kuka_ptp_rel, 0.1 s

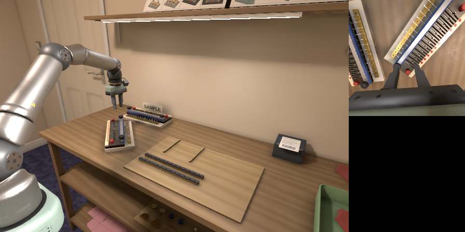R joints -30 50 -16 60 13 71 105, 659 247 951, 1 0 -100, -100 0 -1, 35. Torso joints 487. Base. Camera -74 -625 1343, 77 52 -38, 56 -83 0

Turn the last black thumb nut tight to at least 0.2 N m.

PTP_REL {A1 1.04, A2 -3.48, A3 1.83, A4 4.56, A5 -1.75, A6 -1.49, A7 -9.61}
